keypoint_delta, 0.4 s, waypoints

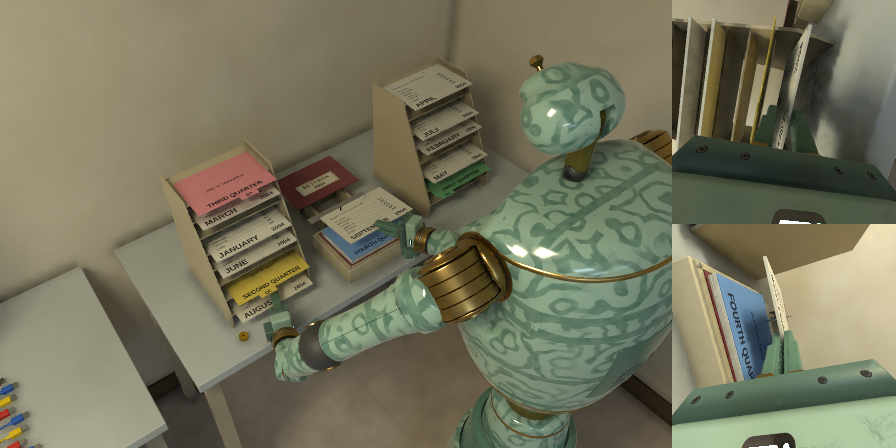R 48 1129 1181, -82 12 55, -8 -99 9, 3. L -228 1205 1001, -26 6 96, 5 100 -5, 22. Base. Camera 2041, -4 69 73, 100 6 0

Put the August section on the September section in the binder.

R500507500499496501500505500 L501500500499495501500495500 B500500500
